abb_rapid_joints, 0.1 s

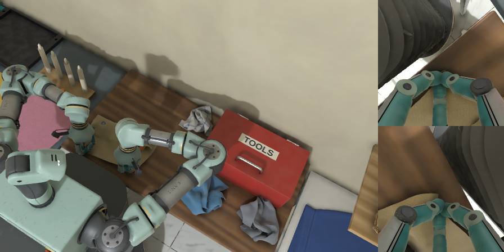R joints 97 23 -94 130 132 -99 18, 303 -56 47, -14 1 -99, -48 87 7, 0, tips 0 -3 146, -2 7 146, -13 5 145. L joints 79 41 -79 138 -121 115 136, 291 142 16, -19 -6 -98, 21 97 -11, 0, tips 0 7 145, 5 -2 147, -5 -5 147. Torso joints 238. Base. Camera -85 -412 1232, 49 18 -85, 49 -87 10
T_ROB_R: MoveAbsJ [96.8,23.0,-93.6,130.5,132.2,-99.4,17.5], vmax, fine, tool0;
T_ROB_R: g_MoveTo 0.0;
T_ROB_R: Set_thumb [0.0,-2.9,146.4];
T_ROB_R: Set_index [-2.5,6.9,146.2];
T_ROB_R: Set_middle [-12.5,4.5,144.6];
T_ROB_L: MoveAbsJ [78.5,41.0,-79.5,137.6,-121.0,114.5,135.9], vmax, fine, tool0;
T_ROB_L: g_MoveTo 0.0;
T_ROB_L: Set_thumb [0.0,6.5,145.5];
T_ROB_L: Set_index [4.8,-2.2,147.0];
T_ROB_L: Set_middle [-4.6,-5.0,146.5];
Set_torso [238.1];
Set_base [0.0,0.0,0.0];

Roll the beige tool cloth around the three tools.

T_ROB_R: g_MoveTo 30.9;
T_ROB_R: Set_thumb [0.0,21.3,129.0];
T_ROB_R: Set_index [-27.5,-16.0,119.0];
T_ROB_R: Set_middle [14.8,-8.6,125.1];
T_ROB_L: MoveAbsJ [79.0,41.1,-79.0,137.4,-120.3,114.8,135.6], vmax, fine, tool0;
T_ROB_L: g_MoveTo 32.3;
T_ROB_L: Set_thumb [0.0,-15.6,130.8];
T_ROB_L: Set_index [-25.9,14.6,119.8];
T_ROB_L: Set_middle [23.9,13.8,120.7];
Set_base [0.0,0.1,0.0];
